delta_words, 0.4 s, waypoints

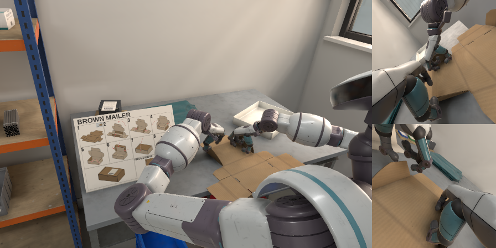R 328 802 1132, -1 100 0, -70 0 72, 18, tips 24 31 130, 26 85 131, 8 54 91. L 173 740 1058, -2 98 18, -68 12 -72, 22, tips 24 -30 131, 25 -90 135, 9 -54 93. Base. Camera 800, 3 51 86, 100 -6 0

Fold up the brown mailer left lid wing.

R right 1 down 19 near 1 ccw 1 open 5t500497503i499504503m500500500 L left 34 down 30 near 19 tipaway 4 tipright 4 open 2t501502503i500500500m500500499 B501500500
